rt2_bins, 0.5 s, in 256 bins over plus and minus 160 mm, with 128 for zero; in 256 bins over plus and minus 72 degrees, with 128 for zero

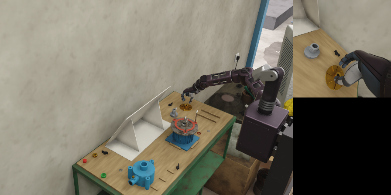R 610 -335 86, -1 0 -100, 100 1 -1, 32, tips 13 17 104, 20 61 105, 6 62 105, -8 34 56, -18 32 50. Base. Camera -204 1255 1238, 49 -68 -54, -79 -61 5

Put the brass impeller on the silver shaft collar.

0 137 112 120 128 128 128 155 128 128 128 128 128 128 128 128 128 128 128 128 128 128 128 128 128 128
